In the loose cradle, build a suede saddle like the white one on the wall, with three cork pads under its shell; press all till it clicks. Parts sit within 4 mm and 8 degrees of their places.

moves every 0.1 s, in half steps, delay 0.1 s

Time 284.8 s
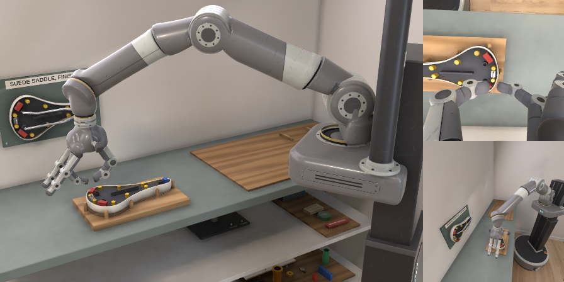C522 R412674609500600500413500450012t500481657i530624658m500517661r470621660e500562592

Ri500501499
hold
Rr500503497
Ri500502498
Rr500503497
R502500501t500496500m500504499r500503497
R514500509500508500500t500487501m500512500r500503497
R528500520500520500500t500482502m500517500r500503497
R549498536500532500500t500486501r500503497
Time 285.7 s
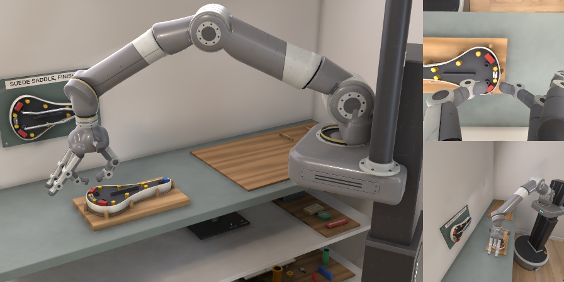C522 R414674610500600500411500454026t500474658i530623659m500524660r470617663e500561593

R569500550500544500500
R589500561500558500500r500505496e536442503
R599500566500564500500t500499500e539444502
R604498570500566500500r500506495e539450507
R603500572498568499500r500505496
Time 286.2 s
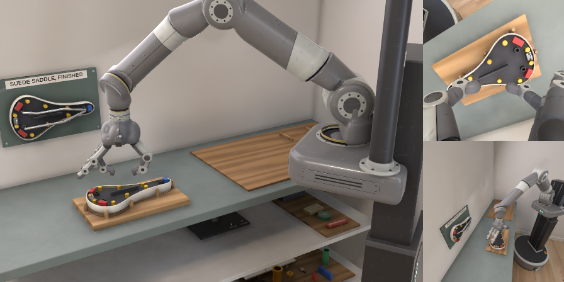C522 R439674627499600500400499509047t500463658i530623659m500534660r470620661e511545594

R603500572499568497500r500504496
R604500570501566498500r500503497
R602500569501566498500
R604500570501566498500
R601502571501566498500
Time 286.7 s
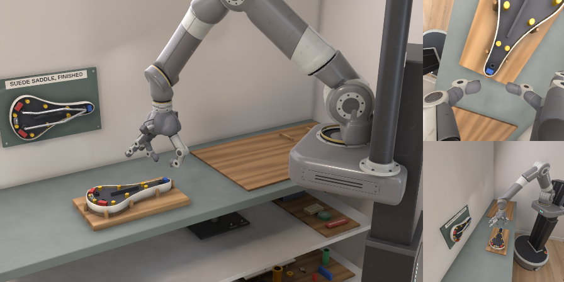C522 R468674647499600500427499568047t500463658i530623659m500534660r470624657e520535599

R602500569498566499500
R604500570498566499500
R603500572501568498500e512492521
R602502569501568498500e508498521
R602502569501566498500e509500528
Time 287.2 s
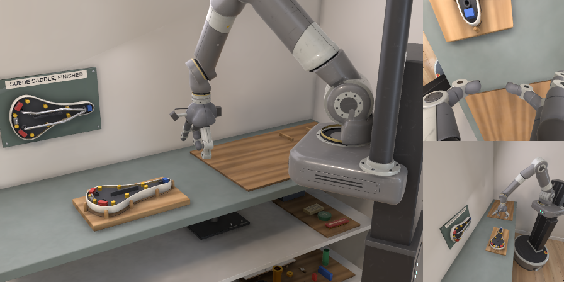C522 R494674664499600500478500597047t500463658i530623659m500534660r470624657e525532604

R604500570501566498500e509504533
R604500570500566500500e507506536
R602502569500566500500
R601500571501566498500
R601500571501566498500
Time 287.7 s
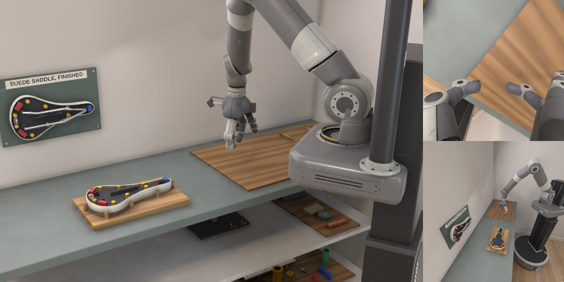C522 R526675685500600500547500588047t500463658i530623659m500534660r470624657e528534617

R604500570500566500500
R604502570500566500500
R603500572501566498500
R602500569501568498500
R602500569503568499500
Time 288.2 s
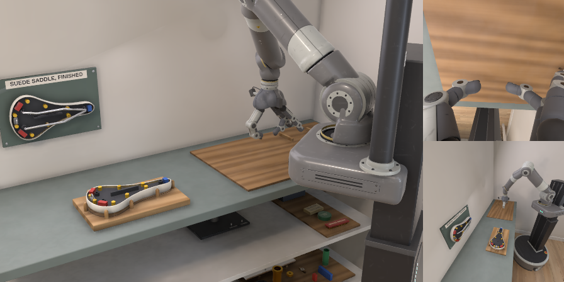C522 R552675703500600499588500547047t500463658i530623659m500534660r470624657e529540630

R602502569503566499500
R604502570500566500500
R603500572500566500500
R603500572503566499500
R602500569503566499500
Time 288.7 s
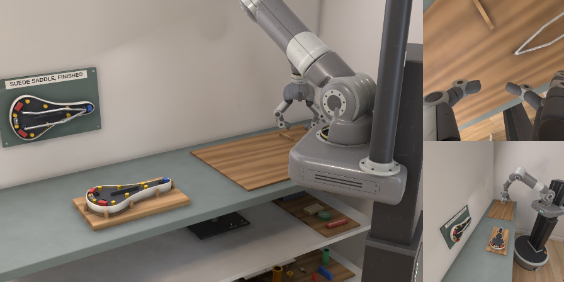C522 R580675723500600499599500484047t500463658i530623659m500534660r470624657e535553649

R603500568500568500500
R602500569500566500500
R600502569503564499500e556564559
R588500558503556499500e552560549
R568500547503544499500
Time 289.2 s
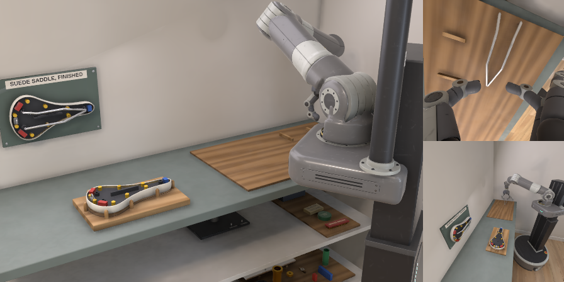C522 R609675741500600499570499428047t500463658i530623659m500534660r470624657e549570668

R545500532503530499500
R527500517503518499500
R512500508502508501500
R503500503
hold
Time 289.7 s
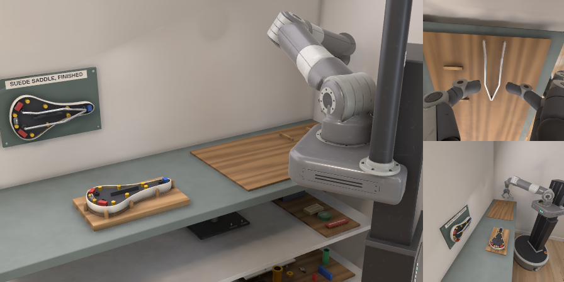C522 R618675748500600499553500415047t500463658i530623659m500534660r470624657e559578674

R500498500501500498500
R500498500
hold
hold
R500518500
R500536500
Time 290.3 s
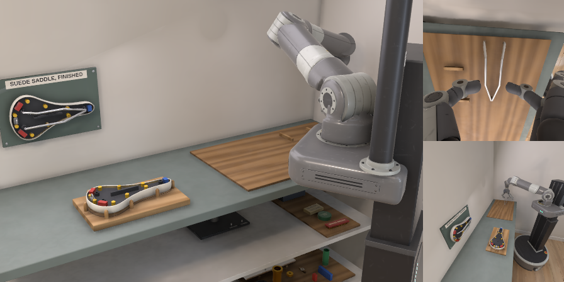C522 R618676748500600500553500415047t500463658i530623659m500534660r470624657e558579674

R502550501
R504556502
R503546499
R500532500
R498516499
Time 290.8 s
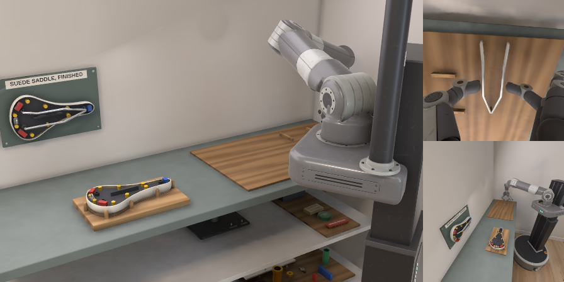C522 R619689748500600500553500415047t500463658i530623659m500534660r470624657e560586676

hold
R500500500
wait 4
Rt500504500i500502498m500495500
hold
Rm500495500
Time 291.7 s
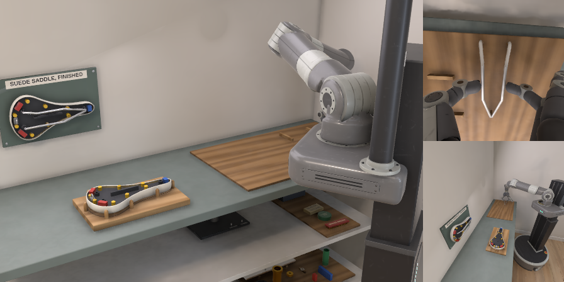C522 R618690748500600500553500415046t500464658i530623659m500533660r470624657e559587676

Rt500502499m500499499
Rt500505498i500501499m500495498r500497502
Ri500499501r500494505
R501492498i500498501r500494505
R501476498i500498501r500495504
R500454500i500498501m500494498r500495504
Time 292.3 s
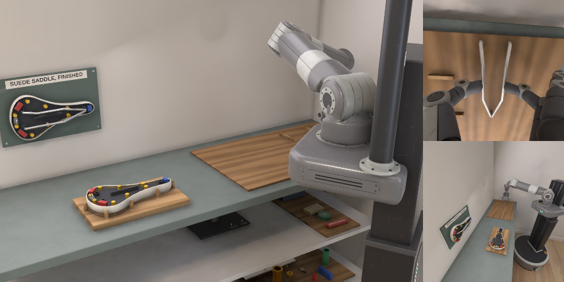C522 R618689748500600500553500415040t500467658i530620661m500531660r470619661e559586676

R500434500t500505498i500493505m500493497r500494504
R500436500m500492497r500494504
R500454500t500506498i500493505m500491497r500494504
R500476500i500494504m500490496r500495504
R500488500t500507498i500494504m500489496r500495503
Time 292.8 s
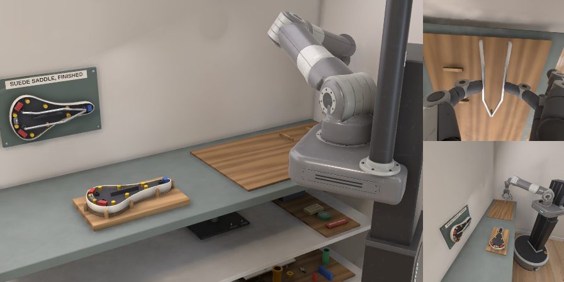C522 R619675748500600500553500415040t500467658i530612667m500531660r470610668e559577674

Ri500494504r500495503
Rt500508497i500495503m500488495r500495503
Ri500495503m500487495r500496502
Rt500509496i500495502m500486494r500496502
Rt500510496i500495502m500485494r500496502
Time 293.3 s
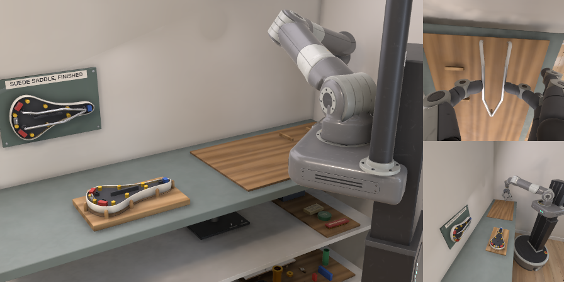C522 R619674748500600500553500415040t500467659i530603672m500531660r470603672e559577674

Ri500496502m500484494r500496502
Ri500496502m500484493r500495503
R496490498500498500500
R494474495500496500500i500497502r500496502
R479466484500488500500
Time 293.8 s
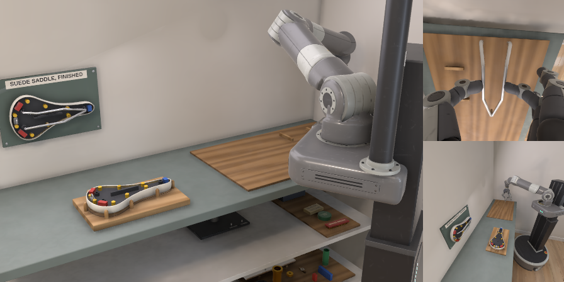C522 R618674748500600500553500415040t500467659i530597675m500531660r470598675e559577674

R455472468500478500500e458464472
R431484455500468500500e442458460
R411492441500458500500e432450447
R400496431498452499500
R397498428498450499500
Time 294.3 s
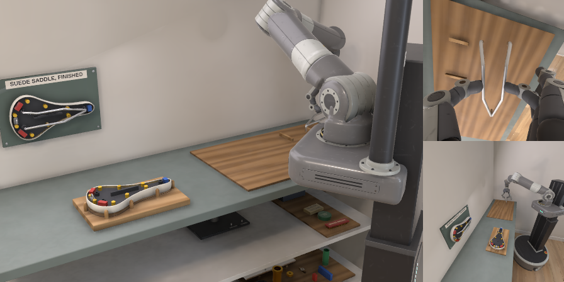C522 R601668736500600501576500435040t500467659i530596676m500531660r470595676e542563660

R399498429497450501500
R399500429497450501500
R397500428498450499500
R396498430498450499500
R396498430498450499500
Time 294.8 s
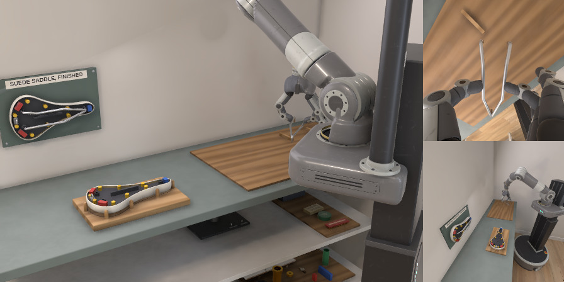C522 R575668719501600501596500473040t500467659i530596676m500531660r470595676e531551643

R398498431497452501500
R399498429497452501500e477468426
R399500429500450500500
R396500430500450500500
R398498431497450501500
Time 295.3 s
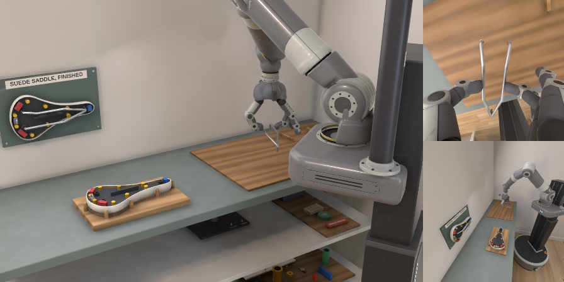C522 R546668699501600501598499521040t500467659i530596676m500531660r470595676e524540622

R400498431497450501500
R399500429498452499500
R397500428500452500500
R396498430499450502500
R398500431497450501500
